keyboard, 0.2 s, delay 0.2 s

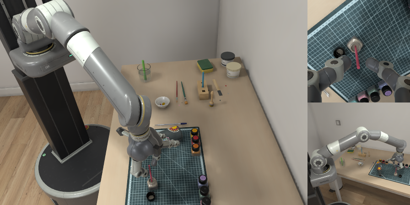R -86 771 572, 5 100 7, 61 -8 79, 24, tips 0 -25 176, 30 124 157, 0 22 179, -30 124 157. Camera 893, -6 65 76, 100 9 0

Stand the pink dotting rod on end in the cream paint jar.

> a3 r35 w3 k1 j1 index 0 1 -1 ring 0 1 -1
